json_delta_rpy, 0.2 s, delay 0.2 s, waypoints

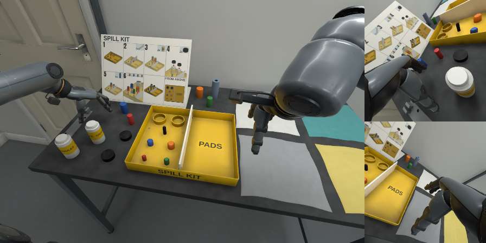R 465 -60 214, 0 0 -100, 100 0 0, 96, tips 17 -13 122, 29 106 123, 6 107 125, -18 107 121. L 531 513 65, 0 -1 -100, -87 50 -1, 96, tips 17 12 122, 29 -101 125, 6 -102 126, -17 -99 122. Base. Head 17 43. Camera 129 25 521, 69 22 -69, 30 -95 0

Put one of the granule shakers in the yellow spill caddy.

{"right": {"position": {"x": -0.3, "y": 0.5, "z": -0.2}}, "left": {"position": {"x": -4.8, "y": -1.5, "z": 15.0}, "grip": 0.83, "thumb": {"thumb_x": 0.1, "thumb_y": -10.8, "thumb_z": 1.9}, "index": {"index_x": -1.0, "index_y": 8.3, "index_z": 0.1}, "middle": {"middle_x": 0.0, "middle_y": 8.4, "middle_z": -1.3}, "ring": {"ring_x": 0.9, "ring_y": 6.5, "ring_z": -0.9}}, "base": {"forward": -0.1, "left": 0.0, "turn_left": 0.0}}
